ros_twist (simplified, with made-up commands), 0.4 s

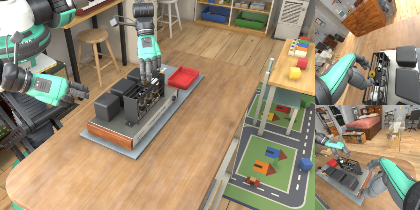R 489 -94 261, -21 68 -70, 96 30 0, 69, tips 15 5 124, 24 89 126, 6 89 125, -10 40 66, -22 39 59. L 553 168 208, 1 2 -100, -71 70 1, 35, tips 14 -22 124, 24 -71 126, 6 -72 125, -10 -40 66, -21 -40 59. Base. Camera 1110 -512 738, -48 64 -60, 81 59 0

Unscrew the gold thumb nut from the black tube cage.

right_twist: {linear: {x: 0.000, y: 0.000, z: 0.000}, angular: {x: 0.00, y: 0.00, z: 0.00}}
right_gripper: {position: 0.069}
right_thumb: {thumb_x: 0.000, thumb_y: 0.000, thumb_z: 0.000}
right_index: {index_x: 0.000, index_y: 0.000, index_z: 0.000}
right_middle: {middle_x: 0.000, middle_y: 0.000, middle_z: 0.000}
right_ring: {ring_x: 0.000, ring_y: 0.000, ring_z: 0.000}
right_little: {little_x: 0.000, little_y: 0.000, little_z: 0.000}
left_twist: {linear: {x: -0.003, y: -0.001, z: -0.001}, angular: {x: -0.02, y: 0.01, z: -1.95}}
left_gripper: {position: 0.035}
left_thumb: {thumb_x: 0.000, thumb_y: 0.000, thumb_z: 0.000}
left_index: {index_x: 0.000, index_y: 0.000, index_z: 0.000}
left_middle: {middle_x: 0.000, middle_y: 0.000, middle_z: 0.000}
left_ring: {ring_x: 0.000, ring_y: 0.000, ring_z: 0.000}
left_little: {little_x: 0.000, little_y: 0.000, little_z: 0.000}
cmd_vel: {linear: {x: 0.000, y: 0.000}, angular: {z: 0.000}}
